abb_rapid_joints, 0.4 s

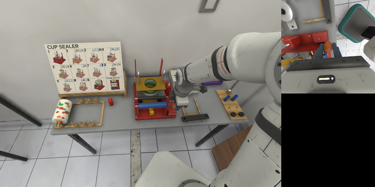R joints -40 15 128 -5 36 97, 371 250 166, 6 -2 -100, -80 -60 -3, 30. Torso joints 463. Base. Head 36 53. Camera -17 193 736, 48 35 -80, 59 -81 0
MoveAbsJ [-40.5,14.8,127.9,-5.0,35.7,97.3], vmax, fine, tool0;
g_MoveTo 29.6;
Set_torso [463.1];
Set_base [0.0,0.0,0.0];
Set_head [36.3,53.4];

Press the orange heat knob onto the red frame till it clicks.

MoveAbsJ [-38.0,25.5,120.7,-0.6,33.2,89.0], vmax, fine, tool0;
g_MoveTo 18.2;
Set_base [-0.2,0.0,0.0];
